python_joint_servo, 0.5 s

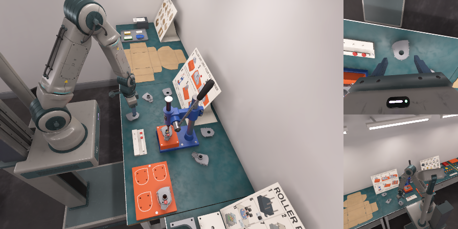R joints -26 34 9 135 -18 12 38, 345 205 88, -1 2 -100, -23 97 3, 74. Torso joints 599. Camera 398 -526 888, 16 62 -77, 98 -22 2
arm.servo_j([-0.462, 0.588, 0.163, 2.353, -0.312, 0.210, 0.670])
arm.gripper.move(0.074)
torso.move(0.599)

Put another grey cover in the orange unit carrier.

arm.servo_j([-0.560, 0.671, 0.084, 2.325, -0.316, 0.160, 0.672])
